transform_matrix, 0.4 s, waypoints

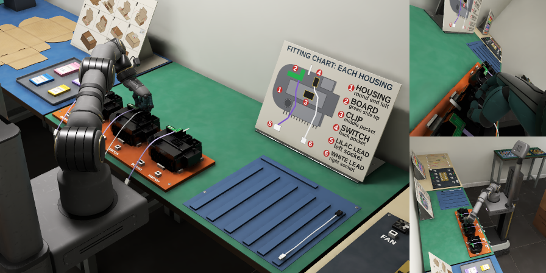R 466 281 88, 1 -7 -100, 1 -100 7, 3, tips 14 27 91, 15 47 92, 5 38 52. Base. Camera -541 -1069 1079, 57 61 -55, 72 -69 -1
matrix: 1.000 0.010 0.009 0.466 0.010 -0.998 -0.066 0.281 0.008 0.067 -0.998 0.088; gripper: 0.003; thumb: 0.014 0.027 0.091; index: 0.015 0.047 0.092; middle: 0.005 0.038 0.052
base: 0.000 0.000 0.000

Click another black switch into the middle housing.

matrix: 0.997 0.006 0.076 0.468 0.009 -0.999 -0.047 0.283 0.075 0.048 -0.996 0.084; gripper: 0.000; thumb: 0.015 0.035 0.087; index: 0.017 0.040 0.088
